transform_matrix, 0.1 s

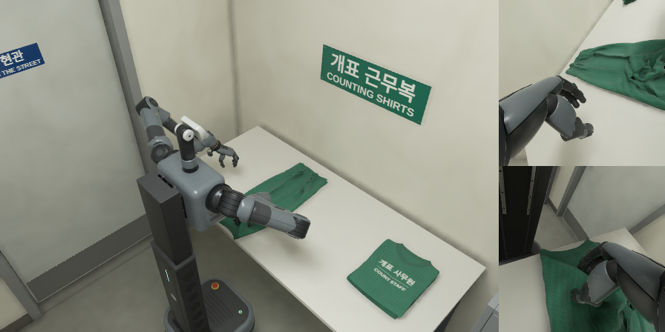R 297 -17 22, 0 -3 -100, -45 89 -3, 42, tips 17 18 123, 26 76 125, 6 76 125, -15 75 121. L 447 272 162, -1 0 -100, -86 51 1, 44, tips 16 -17 123, 26 -77 124, 6 -78 125, -15 -77 121. Base. Camera -595 -1146 1668, 49 58 -65, 74 -67 -4
right matrix: -0.892 -0.453 0.004 0.297 -0.452 0.891 -0.033 -0.017 0.012 -0.032 -0.999 0.022; gripper: 0.042; thumb: 0.017 0.018 0.123; index: 0.026 0.076 0.125; middle: 0.006 0.076 0.125; ring: -0.015 0.075 0.121
left matrix: -0.508 -0.862 -0.006 0.447 -0.862 0.508 0.002 0.272 0.001 0.006 -1.000 0.162; gripper: 0.044; thumb: 0.016 -0.017 0.123; index: 0.026 -0.077 0.124; middle: 0.006 -0.078 0.125; ring: -0.015 -0.077 0.121
base: 0.000 0.000 0.000

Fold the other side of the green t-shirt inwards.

right matrix: -0.892 -0.453 0.003 0.297 -0.452 0.891 -0.033 -0.018 0.012 -0.031 -0.999 0.021; gripper: 0.018; thumb: 0.019 0.039 0.119; index: 0.025 0.065 0.124; middle: 0.006 0.070 0.124; ring: -0.014 0.072 0.121
left matrix: -0.507 -0.862 -0.006 0.447 -0.862 0.507 0.002 0.272 0.001 0.006 -1.000 0.162; gripper: 0.045; thumb: 0.016 -0.016 0.123; index: 0.026 -0.078 0.124; middle: 0.006 -0.077 0.125; ring: -0.015 -0.078 0.121
